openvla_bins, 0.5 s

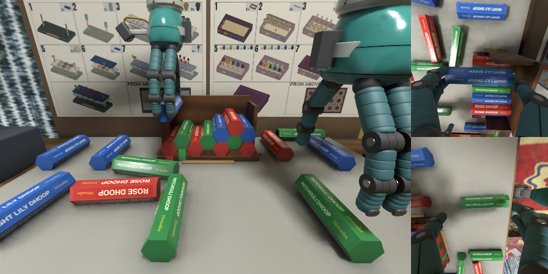R 151 25 217, 1 93 38, 0 38 -93, 120, tips 0 -69 146, 12 68 147, -12 68 146. L -67 -71 354, 0 94 35, 2 -35 94, 110, tips 0 64 146, 12 -63 147, -12 -63 147. Base. Head 0 21. Camera 193, 0 -94 -35

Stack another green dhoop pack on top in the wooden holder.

132 143 125 125 128 129 243 128 128 128 128 128 128 128 128 128 130 143 141 128 128 128 192 128 128 128 128 128 128 128 128 128 128 128 128 128 128
